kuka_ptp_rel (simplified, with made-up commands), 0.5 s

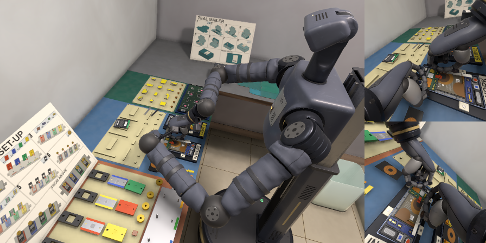R joints 65 16 -87 109 29 -92 86, 481 34 20, 1 0 -100, 100 6 1, 0, tips 17 38 106, 19 53 108, 7 45 63, -10 42 56, -22 42 51. L joints 38 30 -38 88 81 -72 -13, 521 83 8, -33 -32 -89, -62 78 -5, 0, tips 17 -39 104, 21 -52 106, 6 -44 65, -10 -42 58, -22 -41 53. Torso joints 641. Base. Camera 330 800 790, 13 -75 -65, -96 -25 10

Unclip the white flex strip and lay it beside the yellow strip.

R: PTP_REL {A1 0.51, A2 -0.28, A3 0.59, A4 0.40, A5 0.66, A6 -0.89, A7 -0.13}
R: SET_thumb({thumb_x -0.3, thumb_y -3.9, thumb_z 3.9})
R: SET_index({index_x -1.2, index_y 3.1, index_z 4.1})
L: PTP_REL {A1 0.79, A2 0.32, A3 0.34, A4 0.31, A5 0.47, A6 -0.84, A7 0.55}
L: SET_thumb({thumb_x 0.2, thumb_y -1.5, thumb_z -1.8})
L: SET_index({index_x -0.1, index_y -0.9, index_z -1.9})
L: SET_middle({middle_x 0.0, middle_y 0.0, middle_z 0.9})
L: SET_ring({ring_x -0.3, ring_y 0.3, ring_z -0.3})
L: SET_little({little_x 0.7, little_y 0.2, little_z -0.5})
